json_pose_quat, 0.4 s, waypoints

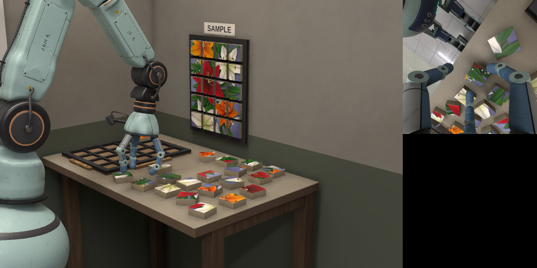R 273 -22 63, -22 -2 -98, 97 11 -22, 71, tips 0 -43 147, 38 22 147, -38 21 147. Base. Camera -568 -1232 542, 64 72 -26, 75 -67 -1
{"arm": {"position": [0.273, -0.022, 0.063], "rotation": [0.075, -0.661, -0.743, 0.079], "gripper": 0.071, "thumb": [0.000, -0.043, 0.147], "index": [0.038, 0.022, 0.147], "middle": [-0.038, 0.021, 0.147]}, "base": [0.000, 0.000, 0.000]}

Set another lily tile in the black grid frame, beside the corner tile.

{"arm": {"position": [0.271, -0.028, 0.057], "rotation": [0.075, -0.654, -0.748, 0.084], "thumb": [0.000, -0.044, 0.147], "index": [0.037, 0.021, 0.147], "middle": [-0.038, 0.022, 0.147]}}
